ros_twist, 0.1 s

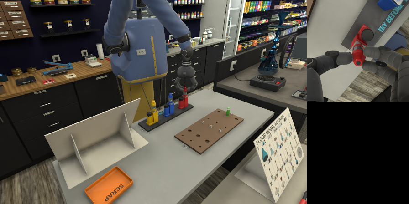R 512 109 139, 0 0 -100, -73 -68 0, 17, tips 0 -21 158, 15 19 159, -15 18 159. Base. Camera 1379 -538 640, -80 37 -48, 44 89 -5

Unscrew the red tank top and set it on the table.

twist: {linear: {x: 0.000, y: 0.000, z: 0.000}, angular: {x: -0.01, y: 0.03, z: 1.87}}
gripper: {position: 0.003}
thumb: {thumb_x: 0.000, thumb_y: 0.000, thumb_z: 0.000}
index: {index_x: 0.000, index_y: 0.000, index_z: 0.000}
middle: {middle_x: 0.000, middle_y: 0.000, middle_z: 0.000}
cmd_vel: {linear: {x: 0.000, y: 0.000}, angular: {z: 0.00}}
